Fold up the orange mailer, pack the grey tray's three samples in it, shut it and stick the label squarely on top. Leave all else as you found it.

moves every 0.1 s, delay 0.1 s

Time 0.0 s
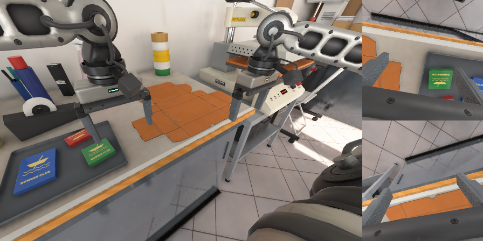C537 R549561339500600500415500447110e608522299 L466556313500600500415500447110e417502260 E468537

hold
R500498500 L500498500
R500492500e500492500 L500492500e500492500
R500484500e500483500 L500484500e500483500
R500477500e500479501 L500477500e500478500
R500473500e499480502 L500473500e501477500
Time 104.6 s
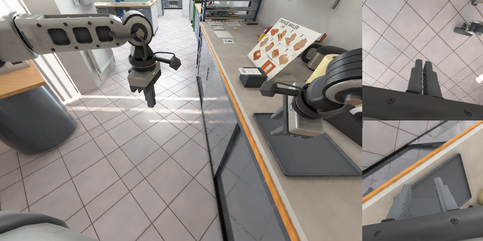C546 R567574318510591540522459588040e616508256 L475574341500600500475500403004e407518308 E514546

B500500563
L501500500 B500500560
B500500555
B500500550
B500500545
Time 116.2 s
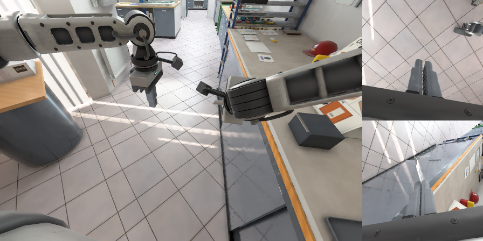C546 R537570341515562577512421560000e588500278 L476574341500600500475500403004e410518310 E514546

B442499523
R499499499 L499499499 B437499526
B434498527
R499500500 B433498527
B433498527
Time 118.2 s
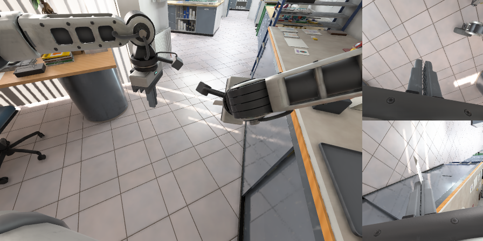C546 R537570341515561577512421560000e588501278 L476574341500600500475500403004e411518311 E514546

R501500500 L501500501 B499500464
B500500458
B500500453
B500500448
B500500443
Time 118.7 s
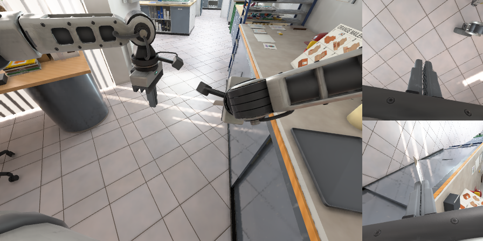C546 R537570341515562577512421560000e588501278 L476574342500600500475500403004e411518311 E514546

R501499499 B500500438
L501500500 B500500434
B500500431
B500500428
B500500424
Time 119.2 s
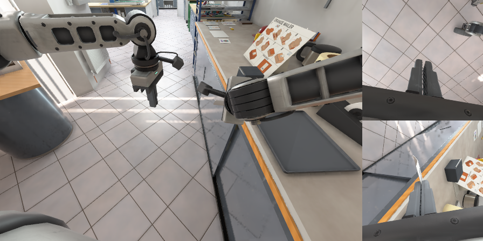C546 R537570341515561577512421560000e588500278 L476574342500600500475500403004e411518311 E514546

B500500421
B500500420
B500500418
R500500500 B500500417
B500500416
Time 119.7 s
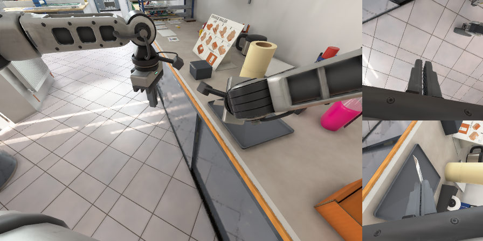C546 R537570341515561578512421560000e588500278 L476574342500600500475500403004e411518311 E514546

B500500416
B500500417
B500500418
B500500418
B500500420
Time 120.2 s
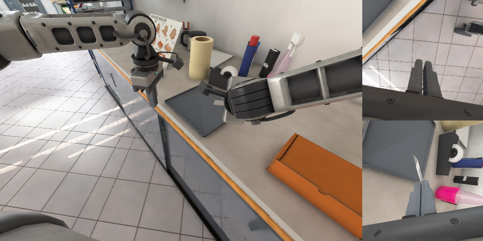C546 R537570341515561577512421560000e588500278 L476574342500600500475500403004e411518311 E514546

B500500422
B500500425
B500500428
B500500432
B500500436
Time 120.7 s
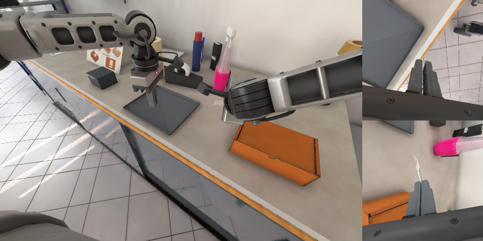C546 R537570341515561577512421560000e588500278 L476574342500600500475500403004e411518311 E514546

B500500440
B500500445
B500500450
R499500500 B500500455
L499500500 B500500460
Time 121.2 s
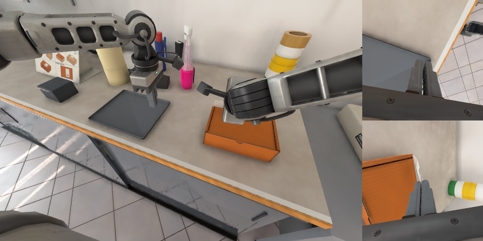C546 R537570341515561578512421560000e588500278 L476574342500600500475500403004e411518311 E514546

B500500466
B500500472
B500500478
B500500484
R499500501 L499500500 B500500490
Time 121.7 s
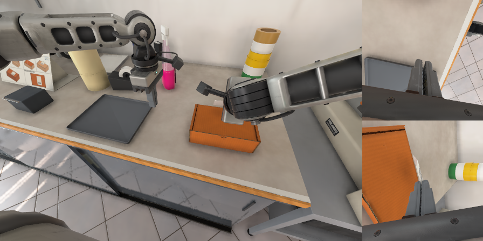C546 R537570341515561577512421560000e588500278 L476574342500600500475500403004e411518311 E514546

hold
R499500500
hold
hold
R500501500 L504501501500500498500
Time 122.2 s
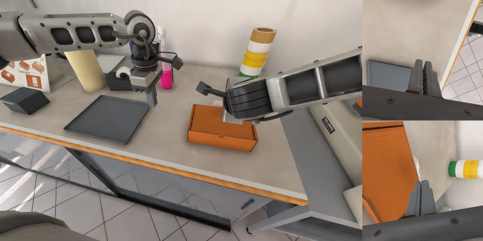C546 R537570341515561577512421560000e588501278 L476574342500600500475500403004e411518311 E514546

R502507503 L521504509498498490500
R504514505500499500500 L541506518495497481495
R503515504 L550507522494497476500
R502513501 L550507521495497476500
R499512497 L547507518496497480500
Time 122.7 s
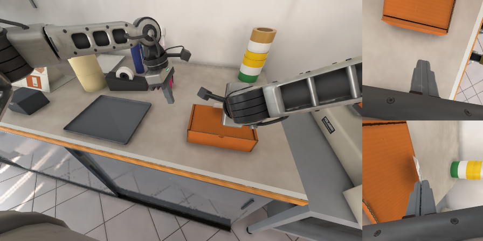C546 R538576343514562578511421561000e588505280 L496577350533594493480500402000e417526315 E514546

R499512495 L544507514497497484500
R499513492 L540508508499498491500
R498513490 L536509504
R498514490 L535509502
R499516492 L534509502
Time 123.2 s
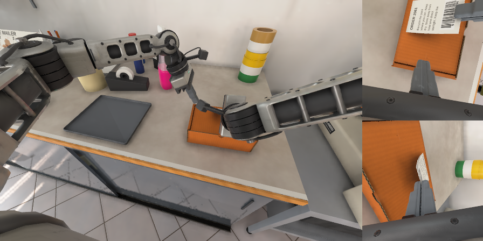C546 R537583339514561578511421560000e588509282 L517582354546588491482500402000e432532320 E514546

R499516494e495509505 L534510502
R499516495e495508505 L533510502
R499514496 L532510501
R500512498 L531511501
R500508499 L528515500
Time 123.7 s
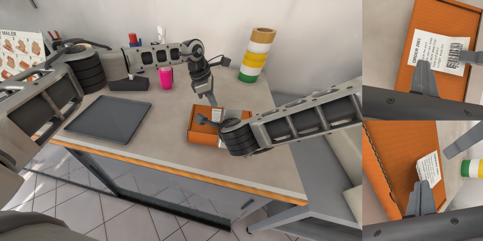C546 R537592336514561578511421560000e586515284 L535588355546588491482500402000e450535321 E514546

L523518499
L514517499
L506514499
L502508500
hold
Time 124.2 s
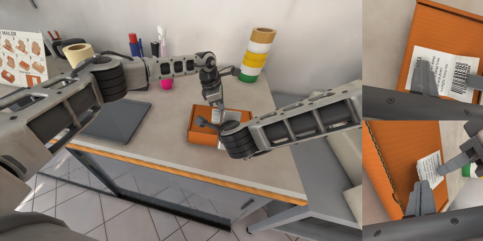C546 R537592336514561578511421560000e586515285 L542595355546588492482500402000e458539320 E514546

L500504500
hold
R500500500499500500510
R500499501499500500508
R500497502500500500504
R501497503
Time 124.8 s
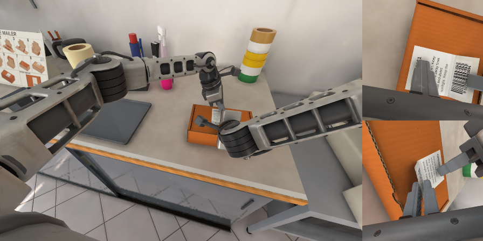C546 R537592337514562578511421561015e586515285 L542595355546588492482500402000e457539320 E514546

R500497502
R499498496
R498499488
R498500484
R499501482
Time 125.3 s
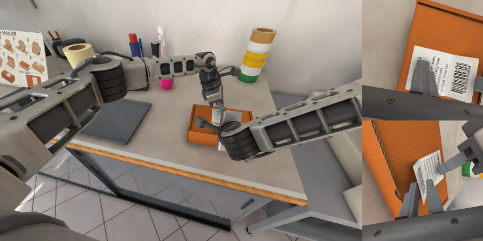C546 R536591332514561578511421560014e586514284 L542595355546588492482500402000e457539320 E514546

R499504477
R500509474e496504503
R501518481e493511505
R501525490e494518506
R501524498e498520504
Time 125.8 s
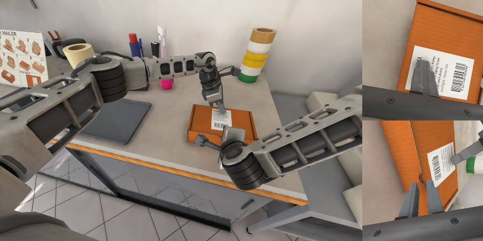C546 R536598322514561578511421560014e585519286 L542594355546588492482500402000e457539320 E514546

R502516503e498513502 L500504499e500498500
R502509504 L499504493
R500503502 L498505486
L497505482
L497505481
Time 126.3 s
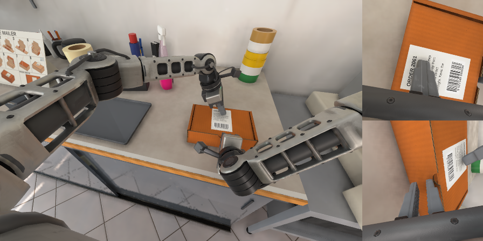C546 R536602322514562578511421561014e584523287 L542594351547588493483501401000e453537320 E514546

R500500501 L497505480
L496505480
L496505479
L496506480
L497506480
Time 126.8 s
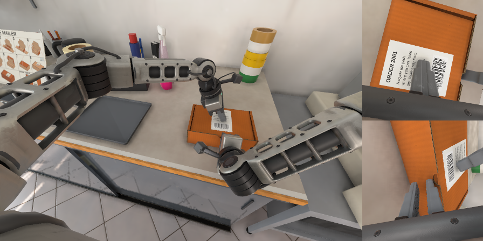C546 R536602322514562577511421561014e584523287 L540595342547588493483502401000e448536321 E514546

L497506480
L497506480
L496506481498501501500
L497506485
hold
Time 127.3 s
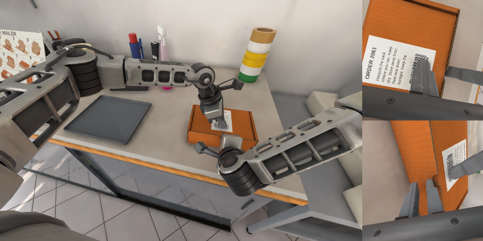C546 R536602322514562578511421561014e584523287 L539595335547588493483502402000e444535321 E514546

hold
hold
R503493493497500500500 L496494499
R508485486494500501511 L492483501499501501513
R514481484491500502500 L486475504
R521480487489500502525 L478477503500500500524
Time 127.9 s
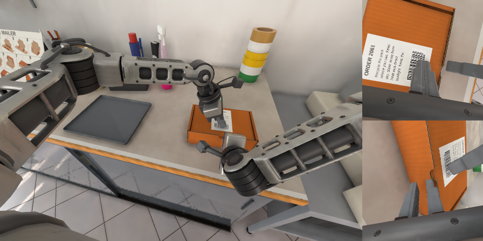C546 R539598318513566574512425565025e590516283 L536590335546588492482500402013e441532321 E514546

R527480491487500502500 L471479503
R532479493486500502518e543480458 L467481503499500500522
R534478494486500502500e545492453 L466481503
R534479494486500503518e536493454 L466481503500500500522
R534479495486500503500e527493457 L466482503
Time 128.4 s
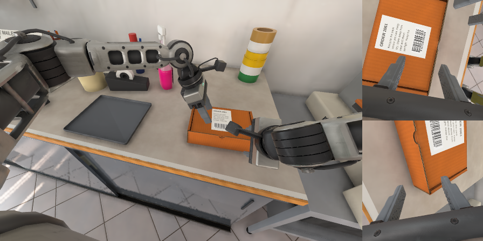C546 R555586314510583555515444582076e611507260 L520579337546588492482500402072e424527317 E514546

R531479495487500502500e522500463 L468483503
R519487496491500501500e513504479 L481489502
L494497501
hold
L500501500
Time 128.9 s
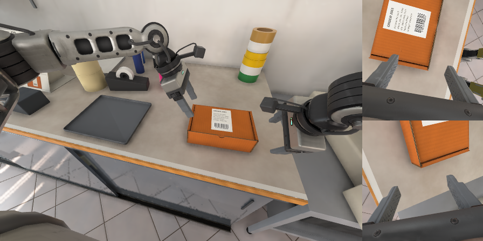C546 R565579312507591541516458589080e617507250 L509573338547588492482500402080e416526315 E514546

hold
hold
hold
hold
hold
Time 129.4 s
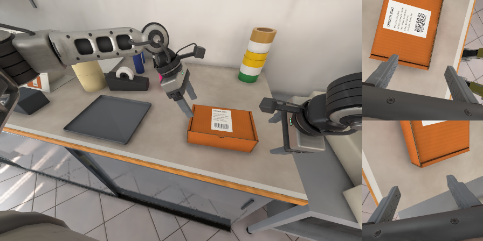C546 R565579312508591541516458589080e617507250 L509573337546588492482500402080e417526315 E514546

hold
hold
hold
hold
hold
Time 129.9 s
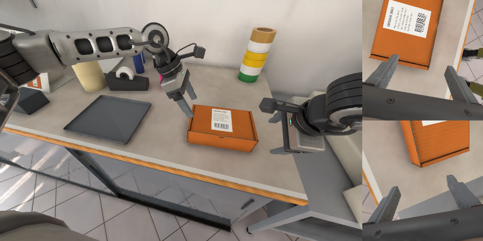C546 R565579312508591541516458589080e617507250 L509573337546588492482500402080e417526315 E514546

done
